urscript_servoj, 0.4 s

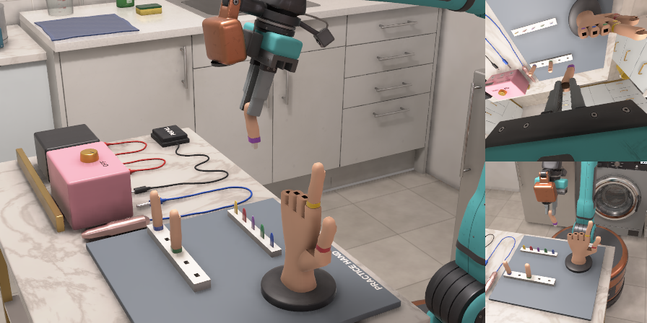R joints 0 -15 95 1 81 -5, 559 8 308, 32 2 -95, -9 100 -1, 15. Camera 965 978 674, -34 -85 -40, -93 38 -1
servoj([-0.0068, -0.2589, 1.6650, 0.0202, 1.4069, -0.0829])
rq_move(220)

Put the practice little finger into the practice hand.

servoj([-0.1180, -0.3055, 1.6510, -0.0094, 1.4637, 0.0278])
rq_move(254)
